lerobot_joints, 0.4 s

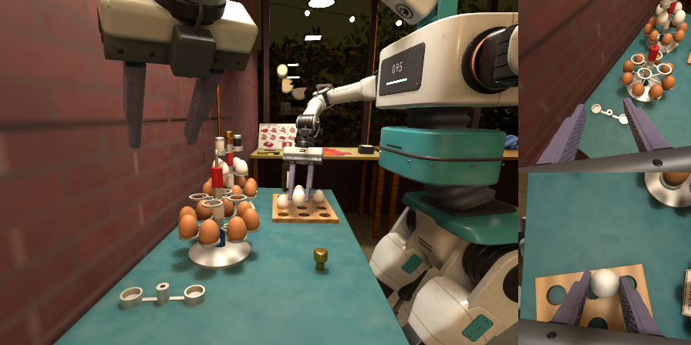R joints 83 62 -110 129 -109 47 -2, 359 -145 77, 14 40 -91, 95 -32 0, 43. L joints 88 61 -73 66 -61 76 -54, 608 347 316, 38 -60 -71, -84 -54 0, 59. Torso joints 293. Base. Camera 483 698 339, 1 -98 -21, -100 0 -1
{"right_j1.pos": 83.3, "right_j2.pos": 62.4, "right_j3.pos": -109.9, "right_j4.pos": 128.7, "right_j5.pos": -108.7, "right_j6.pos": 47.4, "right_j7.pos": -1.6, "right_grip.pos": 34, "left_j1.pos": 87.8, "left_j2.pos": 61.1, "left_j3.pos": -73.4, "left_j4.pos": 66.2, "left_j5.pos": -61.1, "left_j6.pos": 75.5, "left_j7.pos": -53.7, "left_grip.pos": 46, "t1.pos": 292.5, "forward.pos": 0.0, "left.pos": 0.0, "turn_left.pos": 0.0}

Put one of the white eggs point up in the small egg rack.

{"right_j1.pos": 88.8, "right_j2.pos": 51.8, "right_j3.pos": -104.1, "right_j4.pos": 121.3, "right_j5.pos": -106.9, "right_j6.pos": 53.4, "right_j7.pos": 19.1, "right_grip.pos": 32, "left_j1.pos": 87.9, "left_j2.pos": 61.0, "left_j3.pos": -73.4, "left_j4.pos": 66.2, "left_j5.pos": -61.1, "left_j6.pos": 75.6, "left_j7.pos": -53.6, "left_grip.pos": 46, "t1.pos": 291.9, "forward.pos": -0.1, "left.pos": 0.0, "turn_left.pos": 0.0}
